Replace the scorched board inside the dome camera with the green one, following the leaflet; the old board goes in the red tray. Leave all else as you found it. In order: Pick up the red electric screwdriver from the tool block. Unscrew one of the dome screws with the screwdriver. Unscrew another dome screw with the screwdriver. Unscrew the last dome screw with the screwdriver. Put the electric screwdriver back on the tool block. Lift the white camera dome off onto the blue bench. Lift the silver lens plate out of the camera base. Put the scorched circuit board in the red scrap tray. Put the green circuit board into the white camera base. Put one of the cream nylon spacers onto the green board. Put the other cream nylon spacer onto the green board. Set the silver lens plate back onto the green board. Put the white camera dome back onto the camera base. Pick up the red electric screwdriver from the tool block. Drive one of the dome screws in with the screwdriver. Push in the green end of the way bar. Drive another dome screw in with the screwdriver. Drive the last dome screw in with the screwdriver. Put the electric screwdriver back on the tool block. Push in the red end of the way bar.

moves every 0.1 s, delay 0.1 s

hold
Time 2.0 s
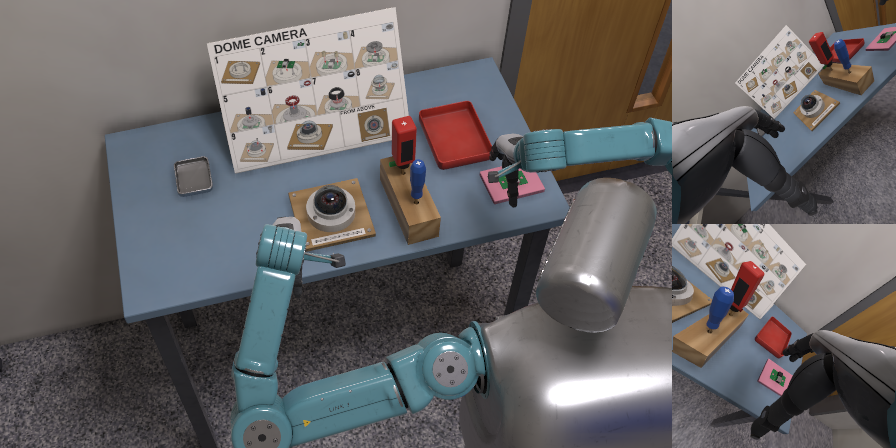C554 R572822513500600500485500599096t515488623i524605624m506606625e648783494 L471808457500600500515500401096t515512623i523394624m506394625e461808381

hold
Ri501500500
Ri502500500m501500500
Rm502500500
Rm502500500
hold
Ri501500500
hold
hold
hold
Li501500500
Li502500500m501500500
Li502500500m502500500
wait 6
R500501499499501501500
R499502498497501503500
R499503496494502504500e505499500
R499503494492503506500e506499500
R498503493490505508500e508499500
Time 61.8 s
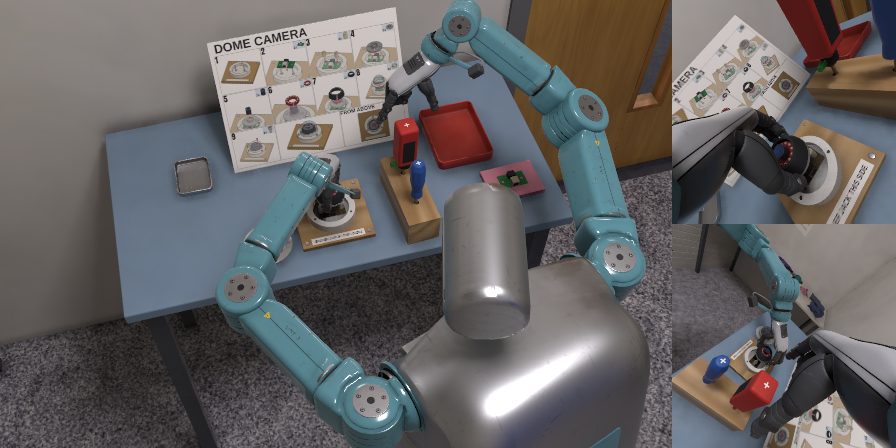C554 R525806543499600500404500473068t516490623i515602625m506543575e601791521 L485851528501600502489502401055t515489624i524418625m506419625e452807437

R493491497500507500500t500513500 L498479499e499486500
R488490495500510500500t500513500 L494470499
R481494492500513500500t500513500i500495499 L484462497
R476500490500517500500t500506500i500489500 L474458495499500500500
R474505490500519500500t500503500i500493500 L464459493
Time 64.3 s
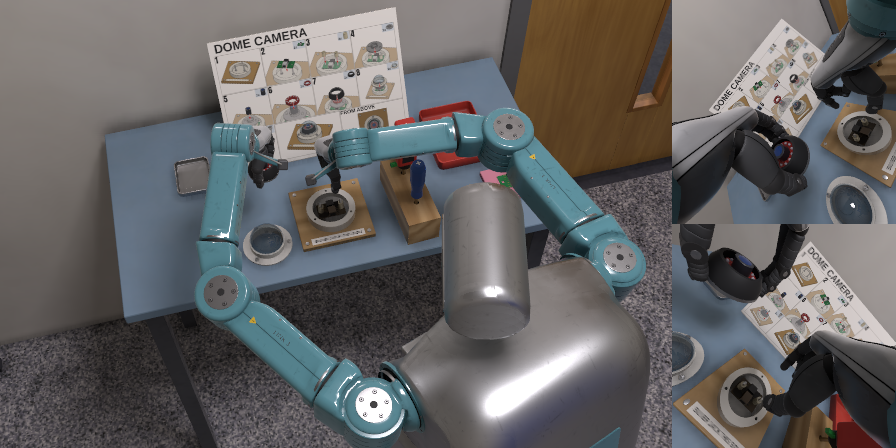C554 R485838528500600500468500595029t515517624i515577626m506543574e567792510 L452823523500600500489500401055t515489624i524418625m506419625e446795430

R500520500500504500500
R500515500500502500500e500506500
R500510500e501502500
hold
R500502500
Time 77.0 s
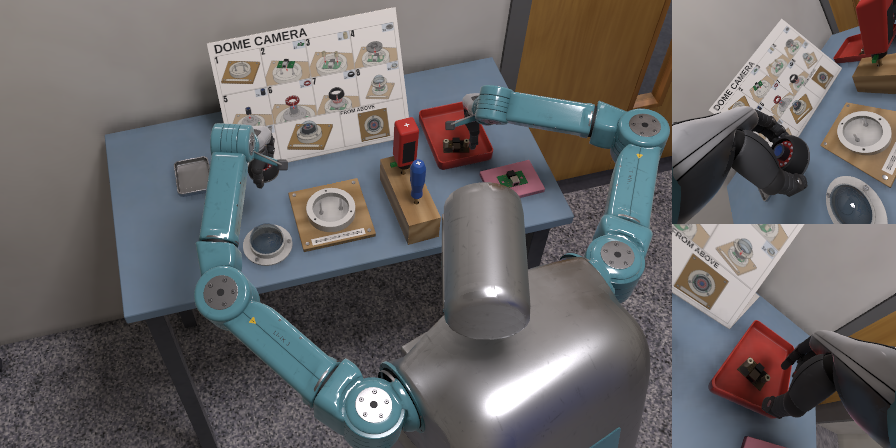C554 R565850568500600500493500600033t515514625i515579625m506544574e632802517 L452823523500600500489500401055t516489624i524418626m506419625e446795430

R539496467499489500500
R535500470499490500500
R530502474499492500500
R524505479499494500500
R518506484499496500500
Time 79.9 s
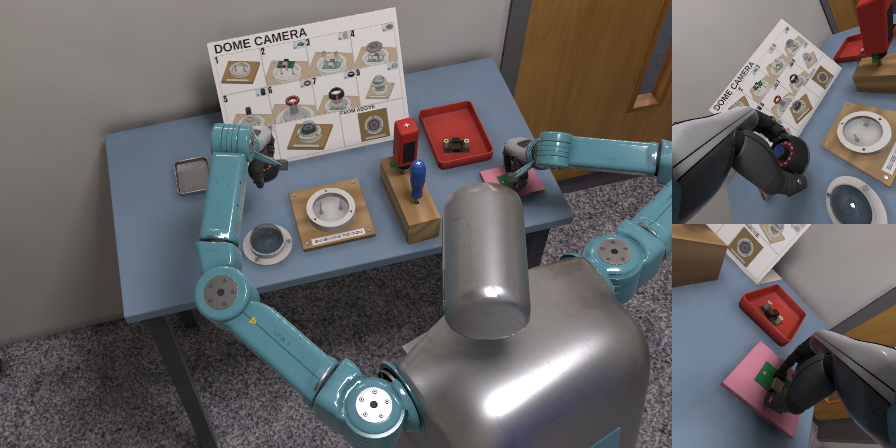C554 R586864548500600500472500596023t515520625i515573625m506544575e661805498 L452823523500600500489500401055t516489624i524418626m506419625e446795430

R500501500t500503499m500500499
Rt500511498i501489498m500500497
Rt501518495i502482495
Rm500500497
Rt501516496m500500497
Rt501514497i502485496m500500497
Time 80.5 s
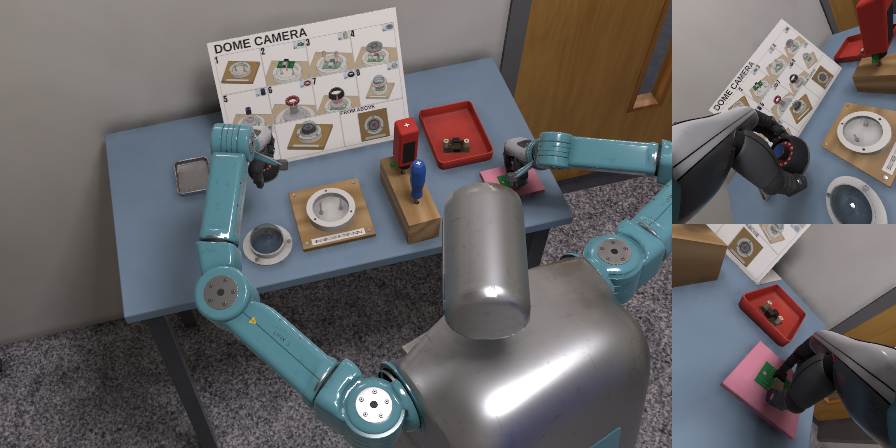C554 R586864548500600500472500596017t515524624i515570625m506544572e661805498 L452823523500600500489500401055t516489624i524418626m506419625e446795430

Ri502486497m500500497
Rt501513497i502487497m500500497
Rt501512497i502488497m500500497
R500498500t501511498i502489498m500500497
R500494500t501510498m500500497
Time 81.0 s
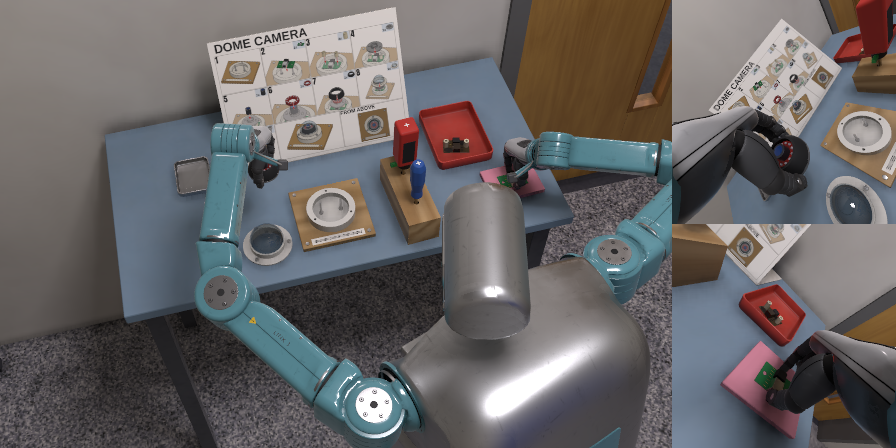C554 R586864548500600500472500596018t515524624i515570625m506544567e661805498 L452823523500600500489500401055t516489624i524418626m506419625e446795430

R500485500
R500476500m500501498
R500467500i500490497
R499458500t501509499i500490498
R497451500i501491498
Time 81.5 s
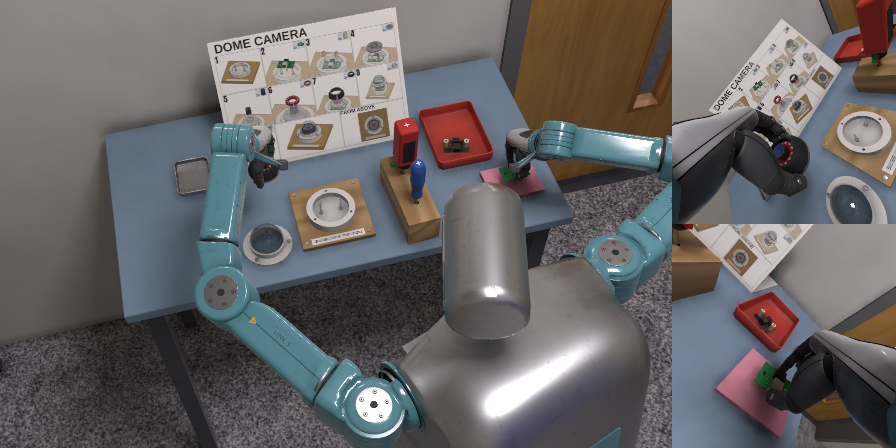C554 R586855548499600500473500596019t515524624i515570625m507545563e662804497 L452823523500600500489500401055t516489624i524418626m506419625e446795430

R496447499t501510498e494488507
R494445499t501509498e491485510
R493445498t501508498i501492498
R490446498
R487446498
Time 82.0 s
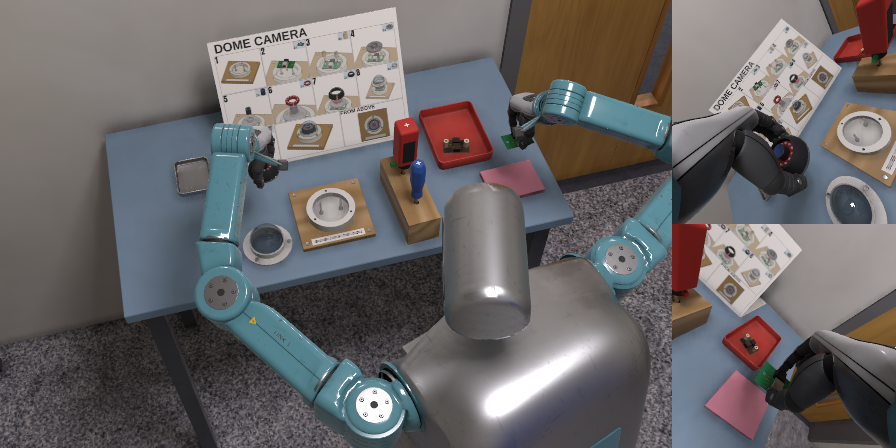C554 R583827547499600500472500596019t515523624i515570625m506545563e658798501 L452823523500600500489500401055t516489624i524418626m506419625e446795430

R484447497500501499500t501510498i501491498
R480449495t501512498i501489498e472475515
R475452494t501513497i501488497e468473514
R469455494e464470512
R463462492t501511498
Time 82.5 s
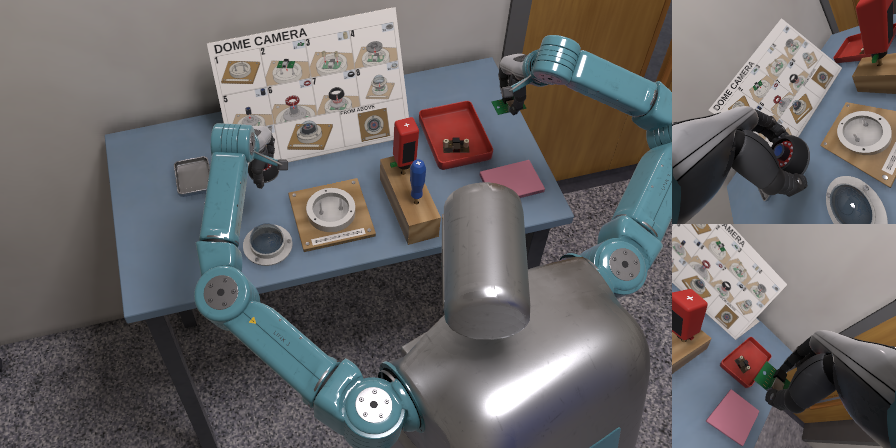C554 R574800545500600500473500596019t515524624i515570625m506545563e644786509 L452823523500600500489500401055t516489624i524418626m506419625e446795430

R457469490i502489498
R452479490
R448489489t500510498i501490498e457476501
R447500489501501501500i501490498e460478498
R448508488501501501500t500509498i501491498
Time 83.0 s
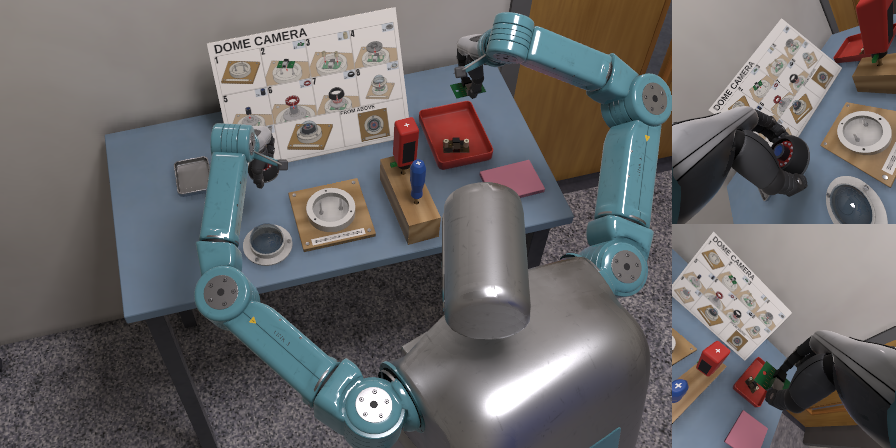C554 R551785541501600499473501596019t515524624i515570625m506545563e621772513 L452823523500600500489500401055t516489624i524418626m506419625e446795430

R449516489
R450523490t500508498
R453527490i501492498
R455530490500501500500
R457533490t501510498i501490498e463508497
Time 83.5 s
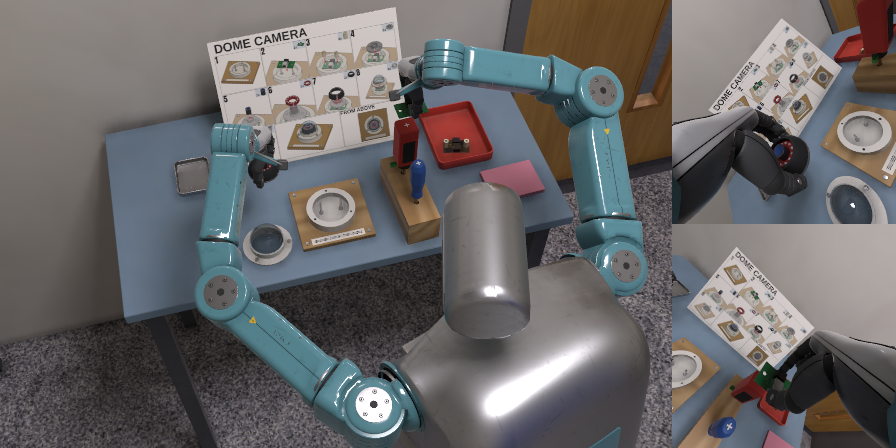C554 R524794536500600500474500597019t515523624i515570625m506545563e600770514 L452823523500600500489500401055t516489624i524418626m506419625e446795430

R459536491t501512498i502489498
R461537492t501513497i502488497
R463540492
R466542492i501488497
R468544493
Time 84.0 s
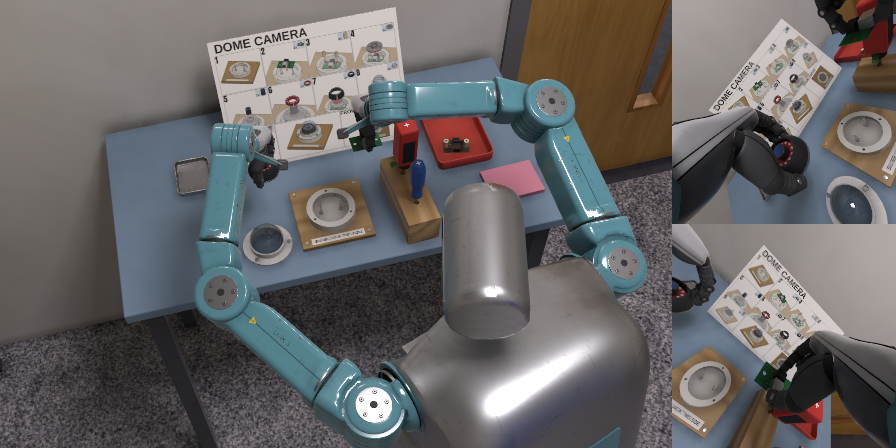C554 R502813531501600500475501597019t515524624i515569625m506545563e580777513 L452823523500600500489500401055t516489624i524418626m506419625e446795430

R471545494
R474546494500501501500
R479545495
R485542497501500501500
R491535498 Lt501485499m500509498
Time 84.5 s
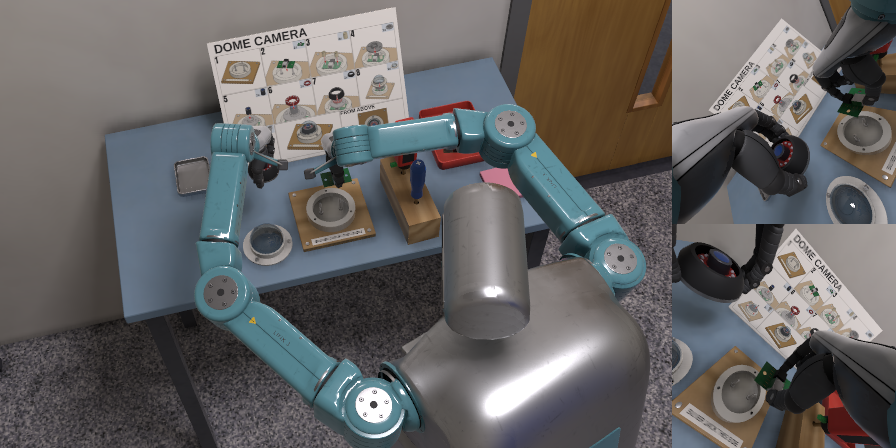C554 R487837528501600499476501597018t515524624i515569625m506545563e567790510 L452823523500600500489500401055t516489624i524418626m506419625e446795430

R496528498
R499520499
R500514500t501511498
R500507500 Lt500484498i499507499
R500503500
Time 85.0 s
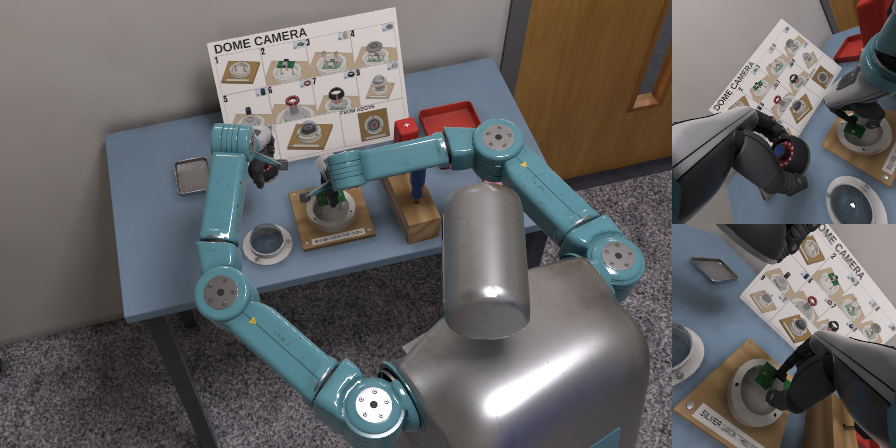C554 R485851528500600500476500597019t515524624i515569625m506545563e564798509 L452823523500600500489500401055t516489624i524418626m506419625e446795430

hold
hold
hold
hold
R499502501499501498500i502489498
R499504501498501497500
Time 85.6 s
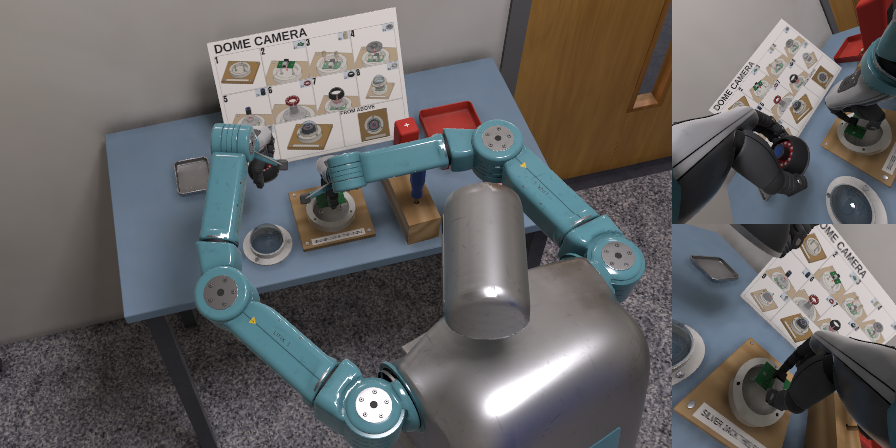C554 R485852528500600500476500597019t515523624i515569625m506545563e564798509 L452823523500600500489500401055t515489624i524418625m506419625e446795430

R499505501
R499505500500500499500e498500498
R500506500t501510498i501490498e498499498
R500505500
R500504500
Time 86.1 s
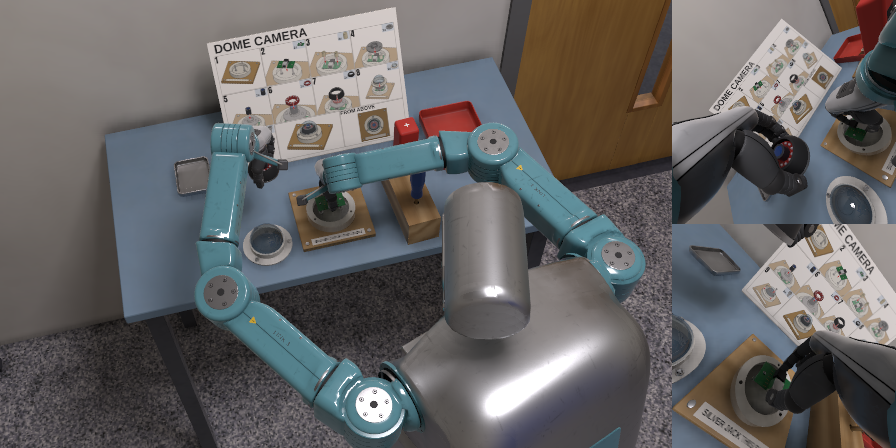C554 R485855528503600499477502597019t515524624i515570625m506545563e562799508 L452823523500600500489500401055t515489624i524418625m506419625e446795430

R500502500t501509498i501491498
hold
hold
R500504500
R500508500t501510498i501490498
R500511500
